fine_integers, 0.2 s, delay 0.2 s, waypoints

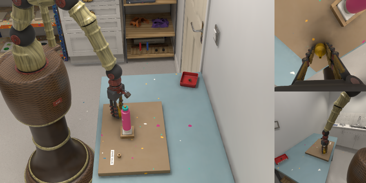R 490 188 54, -1 0 -100, 10 -99 0, 39. Base. Camera 1429 -667 1275, -52 56 -65, 76 65 -4
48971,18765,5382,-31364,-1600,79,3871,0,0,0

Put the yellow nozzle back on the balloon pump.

48944,18746,5413,-31398,-1596,106,2829,-4,33,-3
